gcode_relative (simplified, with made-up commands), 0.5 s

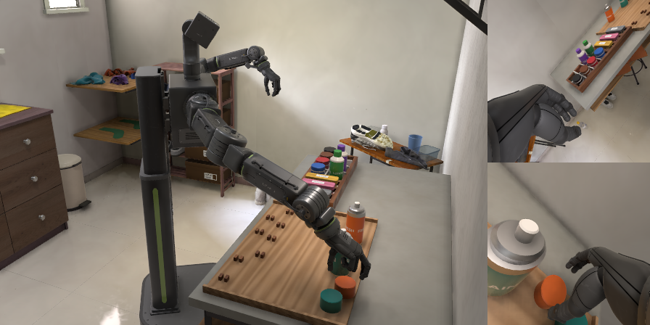R 382 -775 75, 0 0 -100, 87 -50 0, 65, tips 13 0 104, 20 78 106, 5 78 105, -8 33 55, -18 33 50. L 429 331 273, 0 0 -100, -71 71 0, 15, tips 13 -25 105, 20 -53 105, 5 -54 105, -9 -34 55, -18 -33 50. Base. Camera -16 -1639 734, 15 92 -37, 99 -16 0

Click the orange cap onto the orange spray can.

T1 G91 G1 X0.2 Y-0.1 Z-30.0 A0.1 B0.0 C0.0 S55.5
T1 M100 (thumb) 0.0 6.3 0.0
T1 M100 (index) 0.0 -3.2 0.0
T1 M100 (middle) 0.1 -4.7 0.1
T2 G91 G1 X0.0 Y0.0 Z0.0 A0.0 B0.0 C0.0 S15.4
